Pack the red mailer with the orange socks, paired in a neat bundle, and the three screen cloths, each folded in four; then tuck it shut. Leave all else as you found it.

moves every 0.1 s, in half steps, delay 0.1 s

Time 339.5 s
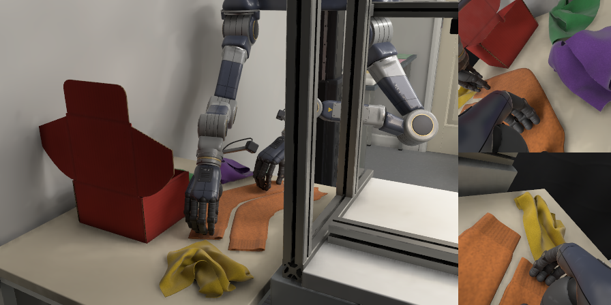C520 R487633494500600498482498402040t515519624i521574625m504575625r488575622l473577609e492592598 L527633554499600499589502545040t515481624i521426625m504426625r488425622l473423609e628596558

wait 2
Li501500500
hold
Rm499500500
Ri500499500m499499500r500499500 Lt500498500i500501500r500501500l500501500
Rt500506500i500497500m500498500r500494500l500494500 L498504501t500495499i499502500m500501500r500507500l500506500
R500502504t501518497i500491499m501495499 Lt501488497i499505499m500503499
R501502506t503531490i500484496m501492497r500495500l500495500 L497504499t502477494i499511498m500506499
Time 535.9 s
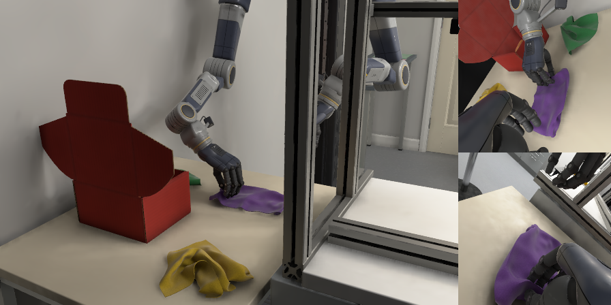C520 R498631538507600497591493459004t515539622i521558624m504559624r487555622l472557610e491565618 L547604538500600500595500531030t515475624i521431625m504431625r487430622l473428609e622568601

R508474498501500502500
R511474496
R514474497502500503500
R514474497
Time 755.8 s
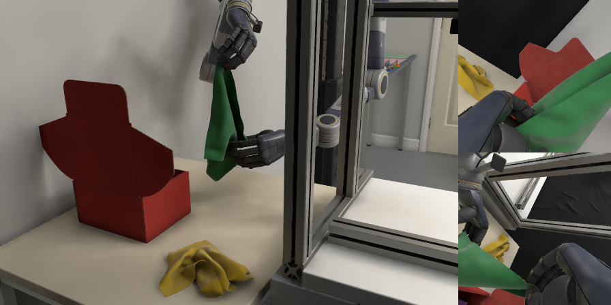C520 R497544528440570463563514424001t515542622i521556624m504559624r488555622l472557609e489561609 L503595529410518540541499591030t515476624i521431625m504431625r487430622l472428610e604572594

hold
hold
hold
hold
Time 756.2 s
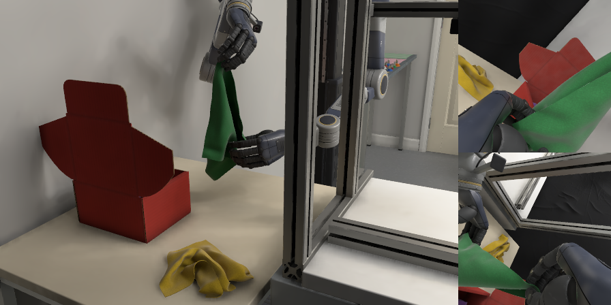C520 R497544528440570463563514424001t515542622i521556624m504559624r488555622l472557609e489561609 L503595529410518540541499591030t515476624i521431625m504431625r487430622l472428610e604572594

hold
hold
hold
hold
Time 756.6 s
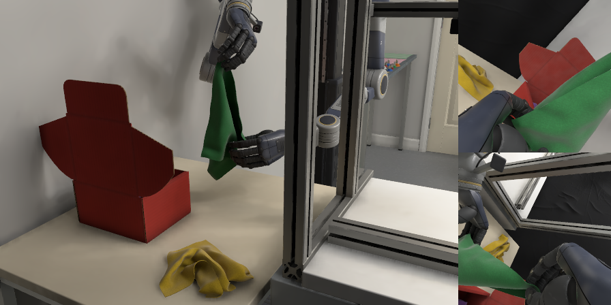C520 R497544528440570463563514424001t515542622i521556624m504559624r488555622l472557609e489561609 L503595529410518540541499591030t515476624i521431625m504431625r487430622l472428610e604572594

hold
hold
hold
hold
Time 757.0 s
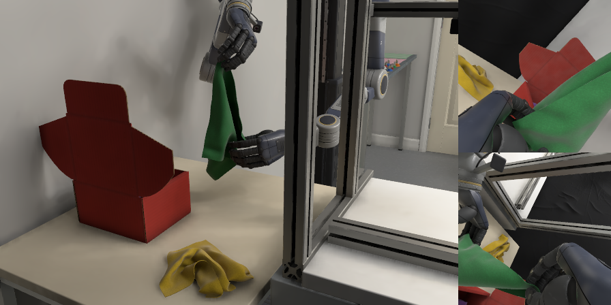C520 R497544528440570463563514424001t515542622i521556624m504559624r488555622l472557609e489561609 L503595529410518540541499591030t515476624i521431625m504431625r487430622l472428610e604572594

hold
hold
hold
hold
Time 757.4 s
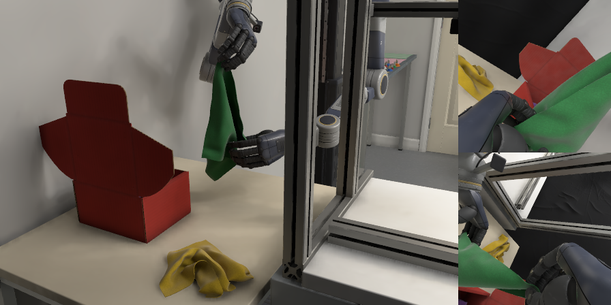C520 R497544528440570463563514424001t515542622i521556624m504559624r488555622l472557609e489561609 L503595529410518540541499591030t515476624i521431625m504431625r487430622l472428610e604572594

hold
hold
hold
R491498508 L503498501i500499500m500499500
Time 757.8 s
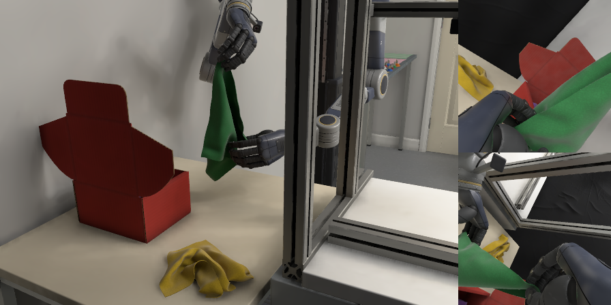C520 R497544528440570463563514424001t515542622i521556624m504559624r488555622l472557609e489561609 L503595529410518540541499591030t515476624i521431625m504431625r487430622l472428610e604572594

R483498514 L506498499t500501500r500499500l500499500
R479500516e489502513 L508498498m500499500
R478500517 L506498499i500499500m500499500
R479500516 L507498501
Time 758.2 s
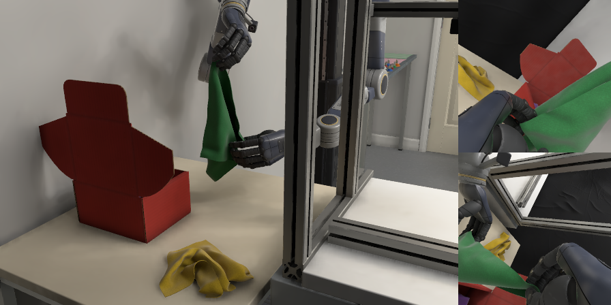C520 R493544530440570462563514424001t515542622i521556624m504559624r488555622l472557609e488561611 L504595529410518540541499591031t514476624i521430625m504430625r487429622l472427610e604572594

R479498516 L507498501t501501500i500499500m500499500r500499500l501499500
R479498516 L509498500
R481498515501500502500 L508496498t500502500i500499500m500499500l500499500
R478500515 L508496498
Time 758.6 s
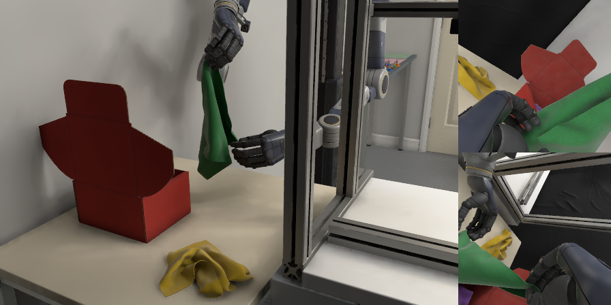C520 R489544533440570462563514424001t515542622i521556624m504559624r488555622l472557609e487562614 L505595528410518540541499591033t515477624i521429625m504429625r487428622l473426610e605572594

R481500515 L506494499t500503500i500497500m500497500r500497500l500497500
R487498514 L511484503501502502500
R495498512 L513470507t500504500i500496500m500496500r500496500l500496500
R497498511 L514464508499504503500t500504500i500497500m500497500r500497500l500497500
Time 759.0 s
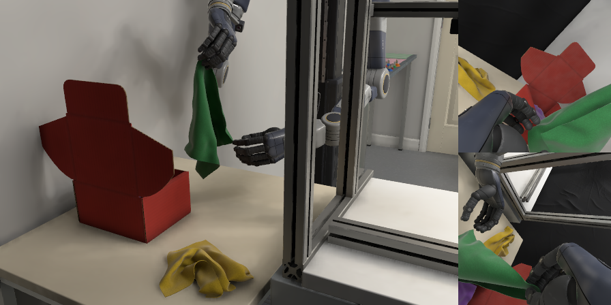C520 R485544536439570463563514424001t515542622i521556624m504559624r488555622l472557609e486563616 L507592528410517541542499591039t515480624i521426625m504426625r487426622l473424610e606572594

R497498511 L513462511499506503500t500504500i500496500m500496500r500496500l500496500
R497500511 L514462508t500504500i500496500m500496500r500496500l500496500
R499500510 L512462509501504502500t500503500r500496500l500496500
R499500507 L511460515501506502500t500505500i500495500m500495500r500495500l500495500e523496496
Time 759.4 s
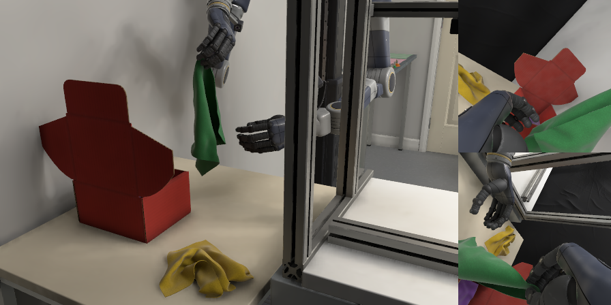C520 R484544538439570463563514424001t515542622i521556624m504559624r488555622l472557609e486564617 L510584530411516544544500590048t515485624i521421625m504421625r487421622l472419610e610571595

R500498504 L509456520501506502500i500497500m500497500l500497499e529496495
L509454525501504502500t500506500i500494500m500494500r500494500l500495500e527496499
L511454524501504502500t500503500i500497500m500497500r500497500l500497500e523494501
L508452523501506502500t500507500i500493500m500493500r500494500l500495499e520494498
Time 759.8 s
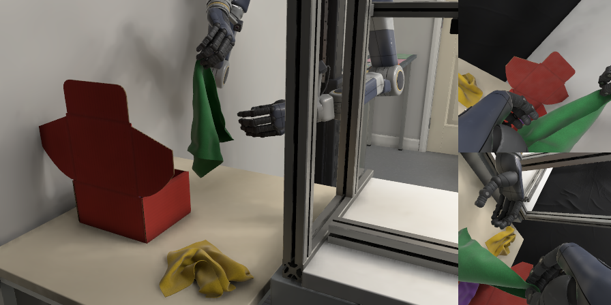C520 R484544538439570463563514424001t515542622i521556624m504559624r488555622l472557609e486564617 L512574534413515547547500588059t515490624i521416625m504416625r487415622l472412609e616570594

L507456521e515496498
L505474513l500497499e509498500
Li500499500
L500498504
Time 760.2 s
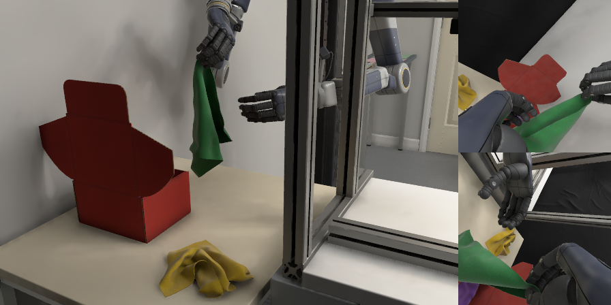C520 R484544538439570463563514424001t515542622i521556624m504559624r488555622l472557609e486564617 L513567537414514549549499587070t515496624i521411625m504410625r487410622l472409608e620569594

hold
hold
hold
hold
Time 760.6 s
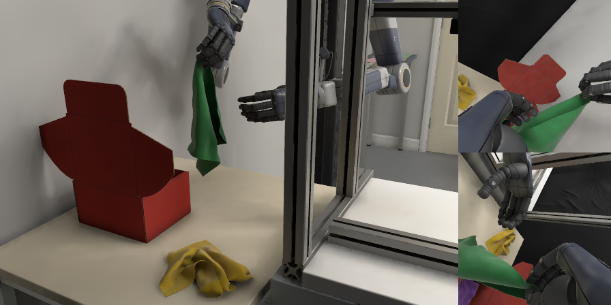C520 R484544538439570463563514424001t515542622i521556624m504559624r488555622l472557609e486564617 L513567537414514549550499587070t515496624i521411625m504410625r487410622l472409608e621569594

hold
hold
hold
hold
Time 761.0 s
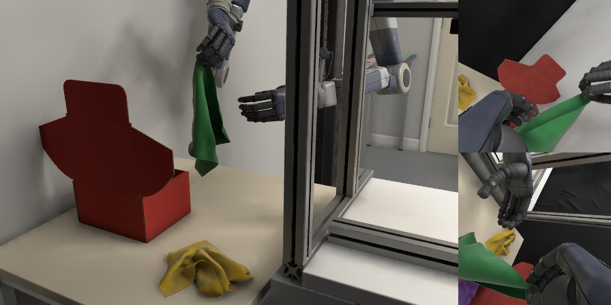C520 R484544538439570463563514424001t515542622i521556624m504559624r488555622l472557609e486564617 L513567537414514549550499587070t515496624i521411625m504410625r487410622l472409608e621569594

hold
hold
hold
hold
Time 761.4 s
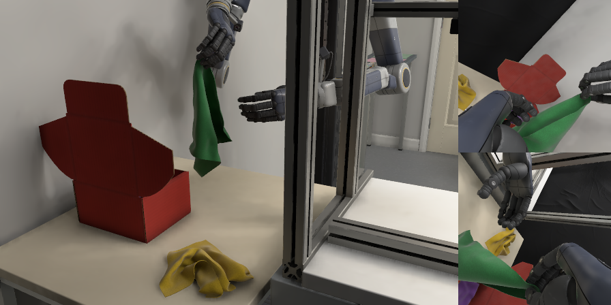C520 R484544538439570463563514424001t515542622i521556624m504559624r488555622l472557609e486564617 L513567537414514549550499587070t515496624i521411625m504410625r487410622l472409608e621569594

hold
hold
hold
hold
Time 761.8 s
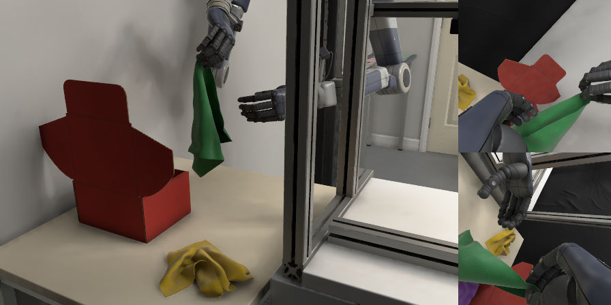C520 R484544538439570463563514424001t515542622i521556624m504559624r488555622l472557609e486564617 L513567537414514549550499587070t515496624i521411625m504410625r487410622l472409608e621569594

hold
hold
hold
hold
